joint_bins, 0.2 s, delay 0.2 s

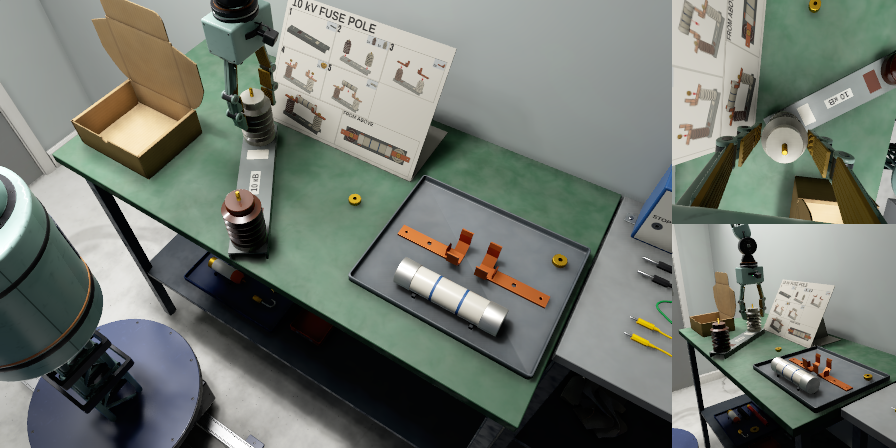R joints 17 37 127 0 16 -106, 603 -174 114, 0 0 -100, -100 2 0, 88. Torso joints 231. Base. Camera -73 -871 918, 49 35 -80, 55 -83 -3

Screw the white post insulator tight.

128 128 128 128 128 128 105 128 128 128 128
